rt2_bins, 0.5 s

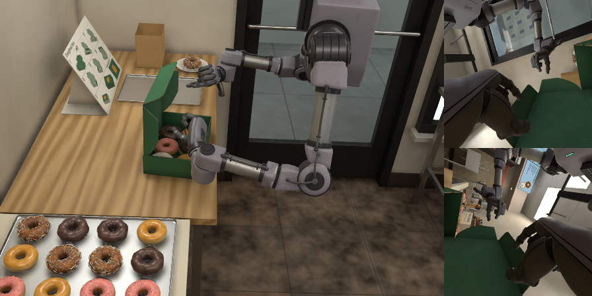R 464 -137 1055, 82 57 -6, -46 71 53, 23, tips 15 20 125, 23 73 125, 5 43 74, -11 40 66, -27 37 59. L 461 139 1056, 82 -57 -5, 46 72 -53, 24, tips 15 -19 124, 23 -73 126, 5 -43 74, -11 -40 66, -27 -38 59. Base. Camera 219 1504 1922, 6 -82 -57, -99 -11 5

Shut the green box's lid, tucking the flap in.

0 128 128 128 128 128 128 191 128 128 128 128 128 128 128 128 128 128 128 128 128 128 128 127 129 127 128 128 128 191 128 128 128 128 128 128 128 128 128 128 128 128 128 128 129 128 128 128
